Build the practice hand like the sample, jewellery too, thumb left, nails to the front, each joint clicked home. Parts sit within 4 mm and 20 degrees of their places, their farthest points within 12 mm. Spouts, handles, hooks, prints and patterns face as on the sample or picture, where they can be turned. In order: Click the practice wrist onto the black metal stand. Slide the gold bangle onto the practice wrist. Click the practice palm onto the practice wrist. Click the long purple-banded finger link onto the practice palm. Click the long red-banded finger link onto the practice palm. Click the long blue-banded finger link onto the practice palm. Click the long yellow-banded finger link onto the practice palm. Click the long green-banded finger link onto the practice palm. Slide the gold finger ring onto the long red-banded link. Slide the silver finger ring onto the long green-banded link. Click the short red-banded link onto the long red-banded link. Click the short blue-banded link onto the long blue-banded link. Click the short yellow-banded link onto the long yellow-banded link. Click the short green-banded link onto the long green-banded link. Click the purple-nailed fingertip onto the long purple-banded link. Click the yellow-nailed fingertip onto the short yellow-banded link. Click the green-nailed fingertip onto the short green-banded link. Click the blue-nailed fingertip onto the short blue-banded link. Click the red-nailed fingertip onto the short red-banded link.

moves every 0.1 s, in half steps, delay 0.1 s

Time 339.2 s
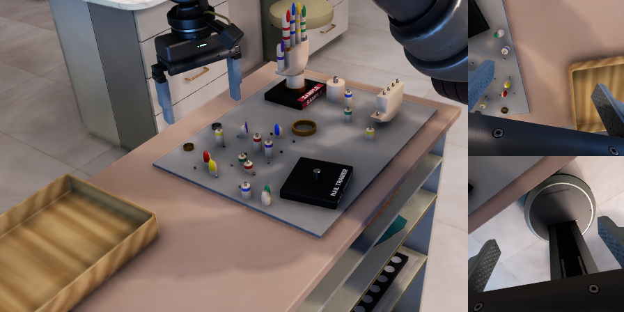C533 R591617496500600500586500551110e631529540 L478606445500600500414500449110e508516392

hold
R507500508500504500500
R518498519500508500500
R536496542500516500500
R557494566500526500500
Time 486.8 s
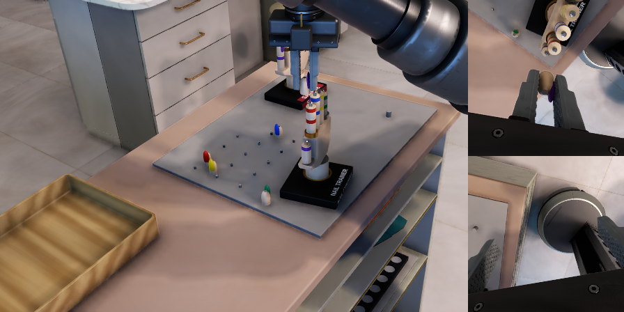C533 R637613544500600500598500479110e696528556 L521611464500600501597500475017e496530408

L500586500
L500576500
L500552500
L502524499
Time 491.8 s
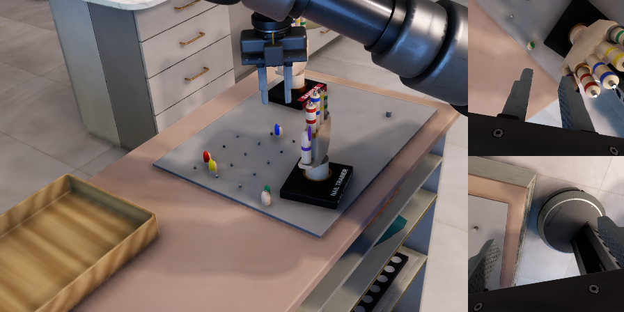C533 R636613544500600500598500479110e696528556 L507621474501600499600499497030e491537415

L417562553501464502500e492532549
L418562555501464502500
L418566555501464502500
L421570551501464502500
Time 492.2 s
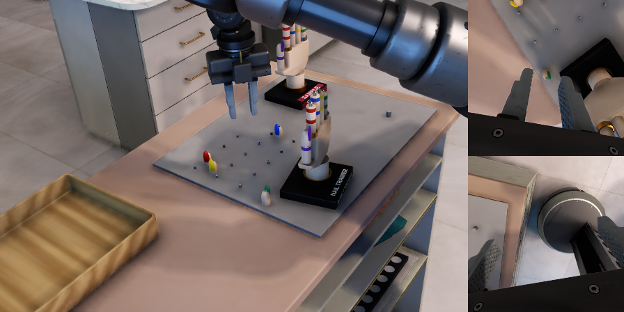C533 R637613544500600500598500479110e696528556 L491633485501600500598499522030e489544425

L428578547501464502500
L436584542501464502500e490570554
L451588531499466503500
L466586522501470502500
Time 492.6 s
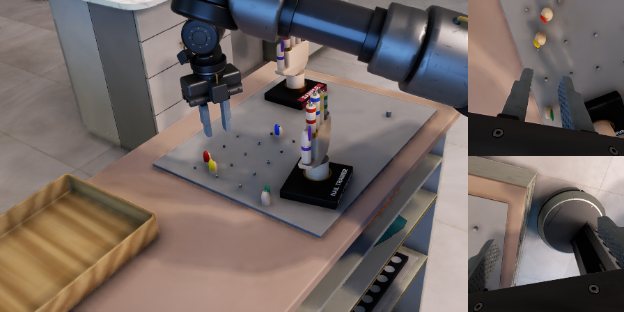C533 R637613544500600500598500479110e696528556 L477648494501600500590499544030e488554436

L482570513502478503500e491562517
L491548505501484502500
L497524499
L500508500
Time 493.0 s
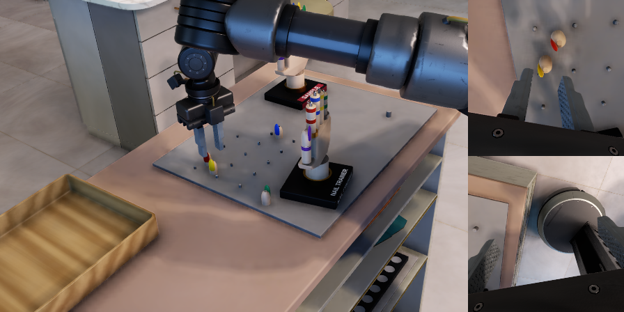C533 R637613544500600500598500479110e696528556 L474660496501600500582500557030e486566441

hold
hold
hold
L500510500
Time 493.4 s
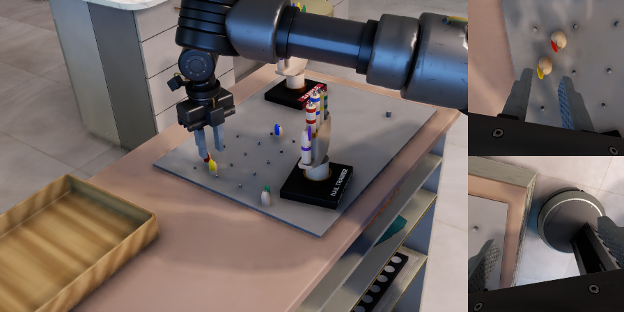C533 R637613544500600500598500479110e696528556 L474660496500600500582500557030e486567441

L500520500500498500500
L500538500500496500500
L501546502
L500544500500498500500
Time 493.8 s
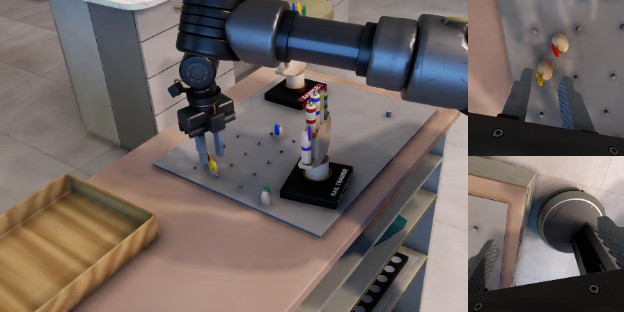C533 R637613544500600500598500479110e696528556 L474665496500600500581500558030e486569442

L500530500
L500516500
hold
hold
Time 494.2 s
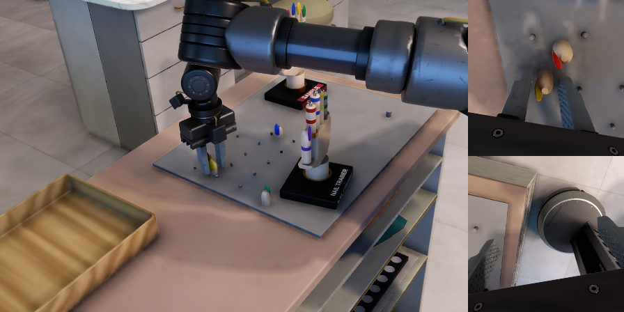C533 R637613544500600500598500479110e696528556 L474671496500600500581500559030e486573443

L500500500500500500470
hold
hold
hold
hold
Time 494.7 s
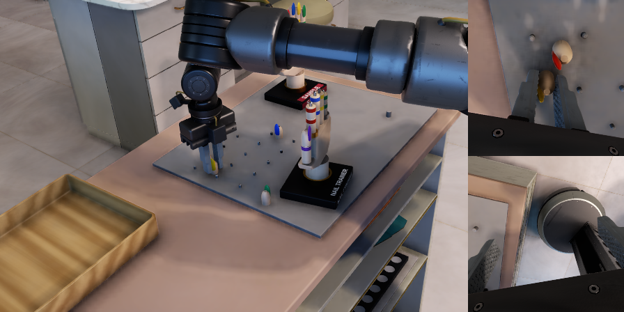C533 R637613544500600500598500479110e696528556 L474671496500600500581500559017e486573443

hold
L502486499500496500500
L502472499500492500500
L504450500501482502500
L510434497500472500500
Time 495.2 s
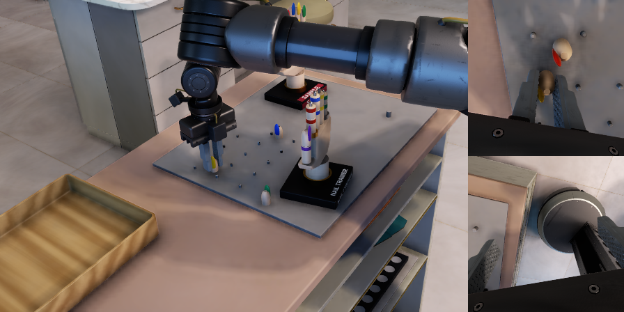C533 R637613544500600500598500479110e696528556 L474668496500600500579500561017e486572442

L519420493500464500500
L530418492500462500500
L538420489500460500500e504448479
L544424488499460498500e508442482
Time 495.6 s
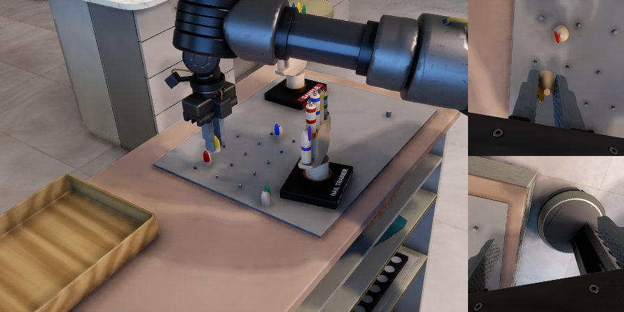C533 R637613544500600500598500479110e696528556 L477654495500600501564500577017e486565438

L550426487499460498500e509442481
L556430485497460499500e510446482
L560436483498460501500e513444483
L563440481500460500500e516442484
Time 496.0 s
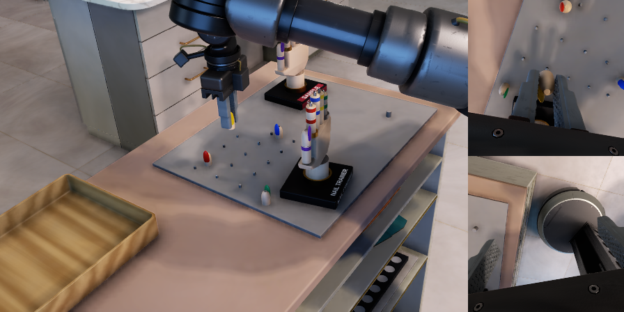C533 R637613544500600500598500479110e696528556 L487640492500600500541500591017e487554433

L566442482499460498500e515450482
L568444481499460498500e517452485
L569448480499460498500e521450488
L572450481499460498500e521452488
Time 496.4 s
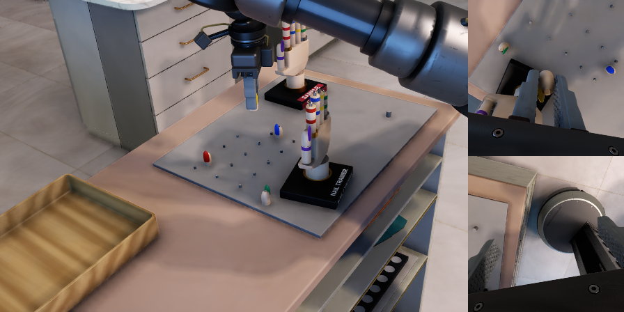C533 R637613544500600500598500479110e696528556 L499628489500600500515500599017e490544430

L571450482499460498500e520456491
L571448482500460500500e527448491
L571448479500460500500e529448490
L571452479499460498500e525458492
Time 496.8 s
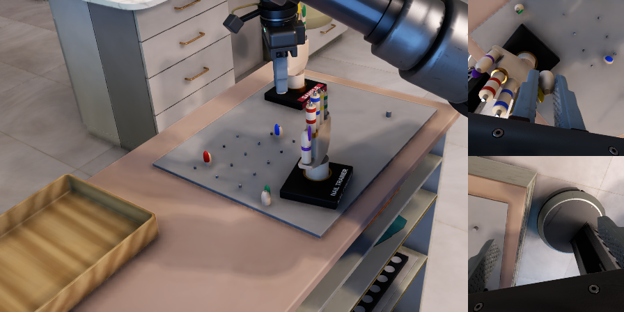C533 R637613544500600500598500479110e696528556 L513618485500600500487500599017e495534428

L564460483499464498500e520468495
L555472487499470498500
L539490491499480498500
L524502493499486498500
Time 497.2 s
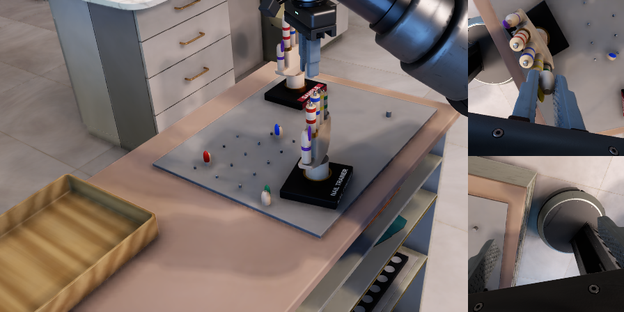C533 R637613544500600500598500479110e696528556 L526610481499600500464500593017e499527427

L511506498
hold
hold
hold
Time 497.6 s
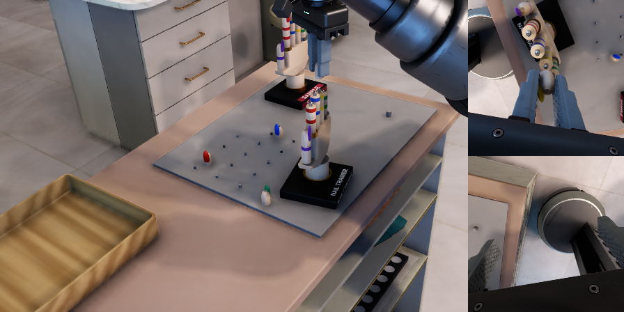C533 R637613544500600500598500479110e696528556 L529611481500600500458500591017e500527427

L499514498506500503500
L499528498510500506500
L499530498509500504500
L499522498
